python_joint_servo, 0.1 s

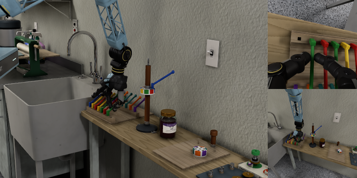R joints -4 55 26 106 -25 28 -86, 603 290 76, -13 13 -98, -62 76 18, 5, tips 0 -15 176, 30 123 159, 0 13 179, -30 122 159. Torso joints 605. Camera 579 -1423 612, 7 96 -25, 100 -7 1
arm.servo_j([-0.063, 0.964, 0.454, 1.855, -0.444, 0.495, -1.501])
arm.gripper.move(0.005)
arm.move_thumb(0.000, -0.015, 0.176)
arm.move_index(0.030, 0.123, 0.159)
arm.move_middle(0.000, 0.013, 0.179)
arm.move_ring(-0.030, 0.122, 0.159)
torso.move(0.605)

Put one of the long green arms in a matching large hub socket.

arm.servo_j([-0.060, 0.957, 0.458, 1.857, -0.442, 0.501, -1.501])
arm.gripper.move(0.000)
arm.move_thumb(0.000, -0.002, 0.169)
arm.move_index(0.030, 0.120, 0.161)
arm.move_middle(0.000, -0.009, 0.167)
arm.move_ring(-0.030, 0.119, 0.162)
